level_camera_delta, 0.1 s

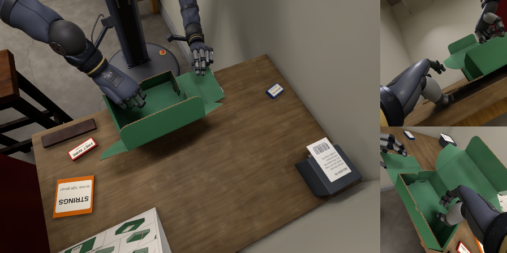R -144 525 312, 2 100 8, 85 2 -52, 21, tips 15 29 124, 23 65 125, 7 65 125, -10 40 67, -22 39 60. L 56 578 447, 8 41 -91, -11 91 40, 73, tips 15 -3 124, 24 -91 125, 6 -91 125, -10 -40 66, -21 -39 60. Base. Camera 631, 4 92 39, 100 -5 0

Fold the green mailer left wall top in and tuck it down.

R515509505503524496501t500500500i500500500m500500500r500500500l500500500 L500500500500500500501t500501500i500500500m500500500r500500500l500500500 B500500500
